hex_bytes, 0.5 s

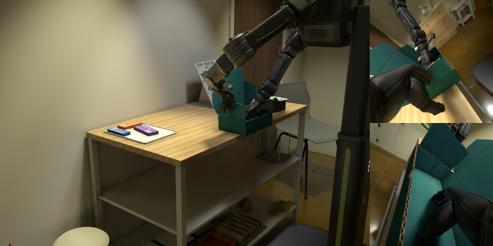R 327 525 1826, -2 100 0, -95 -2 -32, 77, tips 13 -5 104, 18 84 105, 3 84 105, -11 84 102, -23 83 88. L 193 411 1665, 4 100 6, -60 7 -80, 52, tips 12 -4 105, 18 -69 105, 4 -69 105, -11 -70 103, -23 -72 92. Base. Camera 1339, 0 27 96, 100 1 0

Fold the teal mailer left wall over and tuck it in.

8008008008008008000148008008008008008008008008008008008008008008007935C490D97582590AACE8027C0803800804802802802801800834800800800800800800800
